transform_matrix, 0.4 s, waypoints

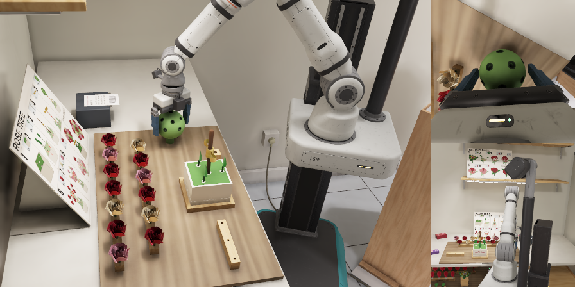R 148 -502 77, 0 0 -100, -79 61 0, 110. Base. Camera 1344 -227 870, -82 -9 -57, -16 98 8
matrix: -0.608 -0.794 0.001 0.148 -0.794 0.608 -0.002 -0.502 0.001 -0.003 -1.000 0.077; gripper: 0.110
base: 0.000 0.000 0.000

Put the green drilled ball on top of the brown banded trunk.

matrix: -0.605 -0.796 0.002 0.146 -0.796 0.605 -0.001 -0.505 -0.001 -0.002 -1.000 0.075
